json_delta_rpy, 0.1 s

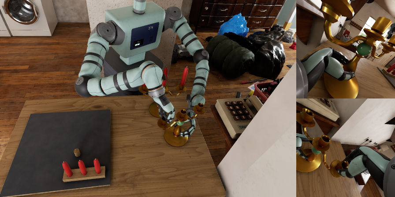R 566 -237 191, 4 -3 -100, 100 8 4, 14, tips 12 21 104, 12 57 106, 5 38 53. L 585 -138 53, -14 -95 -26, -99 15 1, 31, tips 13 -15 105, 18 -58 105, 4 -60 105. Base. Camera 884 -623 790, -53 47 -71, 61 79 7

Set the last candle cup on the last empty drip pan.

{"right": {"position": {"x": 0.0, "y": -0.5, "z": 0.1}, "grip": 0.00, "thumb": {"thumb_x": -0.4, "thumb_y": -3.4, "thumb_z": 0.5}, "index": {"index_x": -1.1, "index_y": 4.1, "index_z": 1.5}}, "left": {"grip": 0.20}}
